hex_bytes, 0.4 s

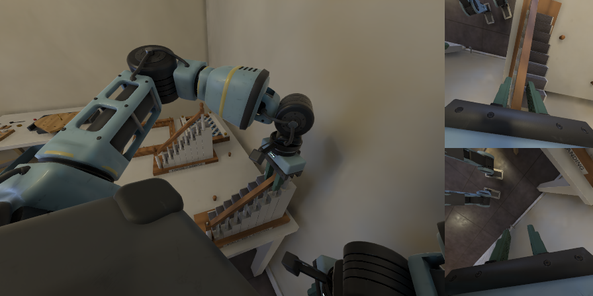R 196 456 38, 1 100 -1, 30 1 95, 34. L 144 340 279, 0 100 0, -31 0 95, 30. Base. Head 44 38. Camera 607, 0 62 79, 100 0 0

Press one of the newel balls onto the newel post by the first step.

800800800800800800B0180F8126798058107F3B94800800800800800
